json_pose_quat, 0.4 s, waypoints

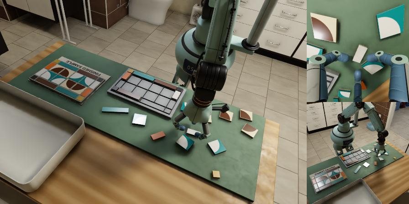R 516 103 883, -1 0 -100, 100 -1 -1, 45, tips 0 -31 132, 26 16 132, -26 15 132. Base. Camera 1032 128 1516, -65 -23 -72, -42 90 9
{"arm": {"position": [0.516, 0.103, 0.883], "rotation": [0.001, -0.711, -0.703, 0.004], "gripper": 0.045, "thumb": [0.000, -0.031, 0.132], "index": [0.026, 0.016, 0.132], "middle": [-0.026, 0.015, 0.132]}, "base": [0.000, 0.000, 0.000]}

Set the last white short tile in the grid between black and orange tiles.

{"arm": {"position": [0.518, 0.105, 0.880], "rotation": [0.000, -0.711, -0.703, 0.000], "gripper": 0.046, "thumb": [0.000, -0.031, 0.133], "index": [0.026, 0.016, 0.133], "middle": [-0.026, 0.015, 0.133]}}
